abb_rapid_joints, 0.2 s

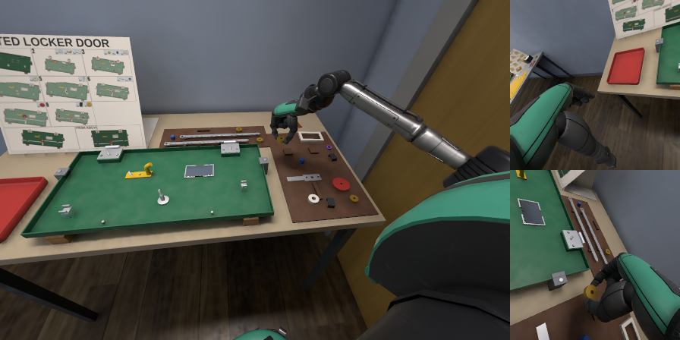R joints 32 69 -20 97 77 -63 -7, 528 -391 120, -1 1 -100, 94 34 0, 11, tips 15 27 124, 16 63 125, 7 45 62, -10 43 56, -22 42 51. L joints 70 106 -49 131 78 -73 51, 398 399 260, 1 0 -100, -94 -34 -1, 96, tips 15 12 123, 21 -106 124, 4 -106 125, -13 -107 122, -28 -104 102. Torso joints 265. Base. Head -30 40. Camera 118 -43 497, 60 -38 -70, -49 -87 5
T_ROB_R: MoveAbsJ [31.8,69.1,-19.8,96.7,77.0,-62.9,-7.4], vmax, fine, tool0;
T_ROB_R: g_MoveTo 11.2;
T_ROB_R: Set_thumb [15.2,27.5,124.0];
T_ROB_R: Set_index [15.7,62.5,125.1];
T_ROB_R: Set_middle [6.6,44.8,62.4];
T_ROB_R: Set_ring [-9.8,42.9,55.8];
T_ROB_R: Set_little [-22.1,42.1,50.8];
T_ROB_L: MoveAbsJ [70.2,105.8,-48.9,130.8,77.6,-72.8,51.3], vmax, fine, tool0;
T_ROB_L: g_MoveTo 96.0;
T_ROB_L: Set_thumb [15.1,12.0,123.1];
T_ROB_L: Set_index [21.1,-105.7,124.2];
T_ROB_L: Set_middle [4.0,-106.2,125.3];
T_ROB_L: Set_ring [-12.5,-106.9,121.5];
T_ROB_L: Set_little [-28.1,-104.4,102.2];
Set_torso [265.3];
Set_base [0.0,0.0,0.0];
Set_head [-29.7,39.6];

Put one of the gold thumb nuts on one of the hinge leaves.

T_ROB_R: MoveAbsJ [41.2,59.9,-25.5,93.9,69.2,-67.7,-4.8], vmax, fine, tool0;
T_ROB_R: g_MoveTo 0.0;
T_ROB_R: Set_thumb [16.8,38.9,121.1];
T_ROB_R: Set_index [17.1,52.2,122.0];
T_ROB_R: Set_middle [6.6,44.8,62.3];
T_ROB_R: Set_ring [-9.9,42.3,56.1];
T_ROB_R: Set_little [-21.4,41.3,51.4];
T_ROB_L: MoveAbsJ [70.2,105.9,-48.9,130.9,77.7,-72.7,51.2], vmax, fine, tool0;
Set_head [-29.6,39.6];
